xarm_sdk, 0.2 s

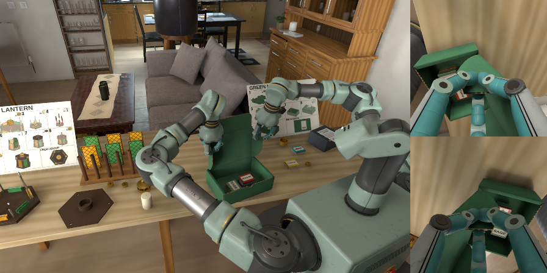R 544 -116 993, 20 7 -98, -93 32 -16, 0, tips 0 -7 146, 6 3 145, -9 6 146. L 543 119 992, 20 -7 -98, 93 33 16, 0, tips 0 6 147, 6 -4 146, -9 -6 146. Base. Camera -181 480 1605, 75 -35 -56, -42 -91 1
right.set_servo_cartesian([543.6, -116.2, 992.9, -170.5, 7.4, -107.7])
right.set_gripper_position(0)
right.move_thumb(0.0, -6.7, 145.9)
right.move_index(5.7, 3.1, 145.5)
right.move_middle(-8.8, 5.5, 146.3)
left.set_servo_cartesian([543.3, 118.5, 992.4, 170.5, 7.6, 108.0])
left.set_gripper_position(0)
left.move_thumb(0.0, 5.7, 146.7)
left.move_index(5.8, -3.6, 146.1)
left.move_middle(-8.8, -6.1, 146.4)
base.move(0.0, 0.0, 0.0)

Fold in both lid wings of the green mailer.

right.set_servo_cartesian([549.0, -129.4, 991.6, -170.9, 10.3, -89.3])
right.move_thumb(0.0, 4.7, 139.6)
right.move_index(-9.6, -4.3, 135.1)
right.move_middle(7.2, -3.5, 136.3)
left.set_servo_cartesian([548.8, 131.3, 992.2, 171.1, 10.5, 89.6])
left.set_gripper_position(13)
left.move_thumb(0.0, -7.6, 139.2)
left.move_index(-9.2, 5.4, 136.1)
left.move_middle(7.2, 3.9, 136.4)
